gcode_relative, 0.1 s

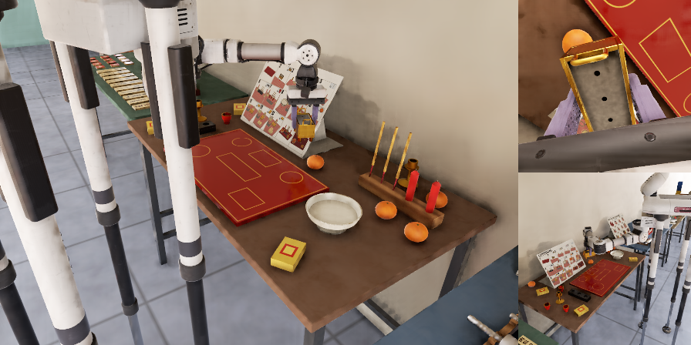R 696 -81 146, 0 0 -100, -67 75 0, 52. Base. Camera -311 -653 631, 69 52 -50, 60 -80 1

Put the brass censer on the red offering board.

G91 G1 X-9.4 Y14.1 Z-3.3 A0.0 B0.0 C4.0 S41.7
